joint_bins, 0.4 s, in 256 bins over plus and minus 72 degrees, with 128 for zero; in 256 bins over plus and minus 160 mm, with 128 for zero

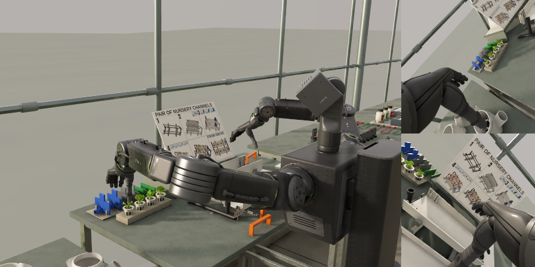R joints 124 62 -114 103 82 -64 42, 562 -300 1065, 1 0 -100, 100 2 1, 81, tips 13 -25 95, 18 103 95, 3 104 96, -11 105 93, -24 98 77. L joints -15 110 16 104 110 -41 -2, 520 377 1057, 13 -5 -99, -93 34 -14, 81, tips 13 10 103, 18 -89 104, 3 -90 105, -11 -90 102, -24 -88 86. Torso joints 673. Base. Camera -447 1136 1545, 64 -73 -24, -75 -66 2

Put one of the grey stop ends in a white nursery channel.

128 128 128 127 128 128 128 255 128 128 128 128 128 128 128 128 128 128 128 128 128 128 128 127 128 128 128 129 128 128 255 128 128 128 128 128 128 128 128 128 128 128 128 128 128 128 128 142 118 138
